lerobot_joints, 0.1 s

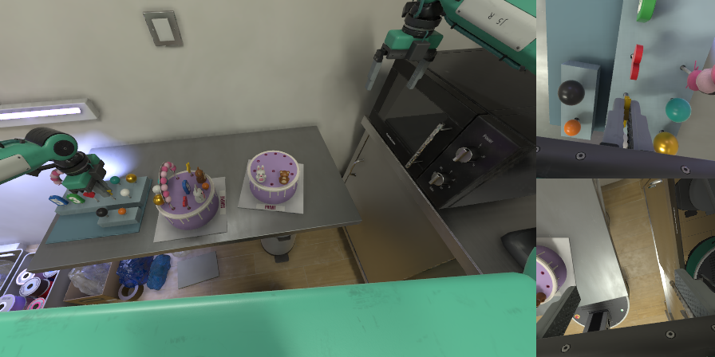R joints 103 51 -88 81 -83 103 -149, 653 -379 349, 0 1 -100, 0 -100 -1, 110. L joints 84 74 -101 98 86 -75 -61, 535 497 81, -1 0 -100, 100 6 -1, 6. Torso joints 669. Base. Camera 130 -4 632, 61 -4 -79, -7 -100 0
{"right_j1.pos": 103.2, "right_j2.pos": 51.0, "right_j3.pos": -87.9, "right_j4.pos": 81.0, "right_j5.pos": -83.2, "right_j6.pos": 103.3, "right_j7.pos": -149.0, "right_grip.pos": 100, "left_j1.pos": 84.3, "left_j2.pos": 73.6, "left_j3.pos": -100.5, "left_j4.pos": 97.9, "left_j5.pos": 85.9, "left_j6.pos": -74.6, "left_j7.pos": -61.3, "left_grip.pos": 5, "t1.pos": 668.9, "forward.pos": 0.0, "left.pos": 0.0, "turn_left.pos": 0.0}

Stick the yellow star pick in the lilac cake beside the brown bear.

{"right_j1.pos": 103.2, "right_j2.pos": 51.0, "right_j3.pos": -87.9, "right_j4.pos": 81.0, "right_j5.pos": -83.2, "right_j6.pos": 103.3, "right_j7.pos": -149.0, "right_grip.pos": 100, "left_j1.pos": 84.3, "left_j2.pos": 73.6, "left_j3.pos": -100.5, "left_j4.pos": 97.9, "left_j5.pos": 86.0, "left_j6.pos": -74.7, "left_j7.pos": -61.2, "left_grip.pos": 6, "t1.pos": 668.9, "forward.pos": 0.0, "left.pos": -0.1, "turn_left.pos": 0.0}
